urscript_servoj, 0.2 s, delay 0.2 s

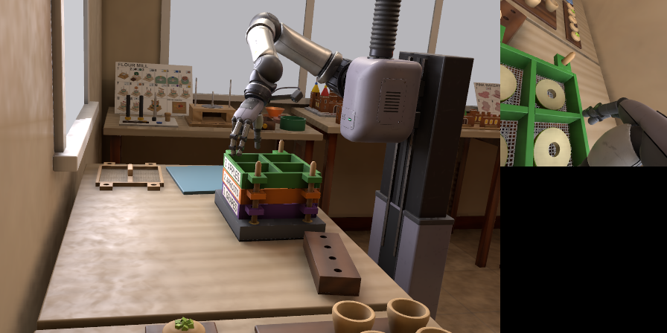R joints 119 15 67 109 -99 -42 56, 429 146 159, 0 0 -100, 67 74 0, 81, tips 13 -10 103, 20 89 104, 5 89 105, -8 34 55. Torso joints 792. Base. Camera 706 1284 420, -24 -94 -25, -97 23 7
servoj([2.0808, 0.2643, 1.1756, 1.9092, -1.7263, -0.7369, 0.9700])
rq_move(0)
set_thumb([0.013, -0.010, 0.103])
set_index([0.020, 0.089, 0.104])
set_middle([0.005, 0.089, 0.105])
set_ring([-0.008, 0.034, 0.055])
set_torso([0.792])
set_base([0.000, 0.000, 0.0000])

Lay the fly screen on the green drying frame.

servoj([2.0858, 0.3480, 1.1473, 1.8926, -1.7084, -0.7519, 0.9430])
rq_move(67)
set_thumb([0.013, 0.006, 0.104])
set_index([0.020, 0.076, 0.105])
set_middle([0.005, 0.076, 0.105])
set_torso([0.791])
